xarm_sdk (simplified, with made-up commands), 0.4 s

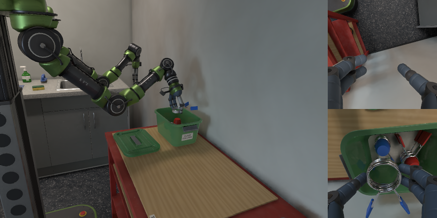R 693 -133 212, 20 3 -98, -6 100 2, 51, tips 0 -33 145, 12 35 147, -12 34 147. L 627 461 259, 0 -1 -100, 36 93 -1, 54, tips 0 36 146, 12 -35 147, -12 -35 147. Base. Camera 183 -1114 598, 38 86 -33, 92 -39 3
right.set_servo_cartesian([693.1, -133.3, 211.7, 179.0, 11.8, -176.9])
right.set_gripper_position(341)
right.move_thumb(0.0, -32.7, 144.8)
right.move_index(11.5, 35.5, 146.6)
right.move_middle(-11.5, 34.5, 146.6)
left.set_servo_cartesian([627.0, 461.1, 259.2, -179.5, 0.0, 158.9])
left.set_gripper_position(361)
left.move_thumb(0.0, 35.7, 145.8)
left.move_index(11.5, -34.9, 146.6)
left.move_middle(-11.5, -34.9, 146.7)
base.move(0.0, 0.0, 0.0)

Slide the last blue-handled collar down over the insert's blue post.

right.set_servo_cartesian([693.4, -132.2, 173.3, 179.5, 6.5, -177.1])
right.set_gripper_position(242)
right.move_thumb(0.0, -9.0, 137.9)
right.move_index(11.5, 14.0, 141.8)
right.move_middle(-11.5, 12.0, 141.6)
left.set_servo_cartesian([627.0, 460.0, 259.9, -179.6, 0.0, 158.9])
left.set_gripper_position(365)
left.move_index(11.5, -35.4, 146.6)
left.move_middle(-11.5, -35.6, 146.7)
base.move(0.0, -0.1, 0.0)
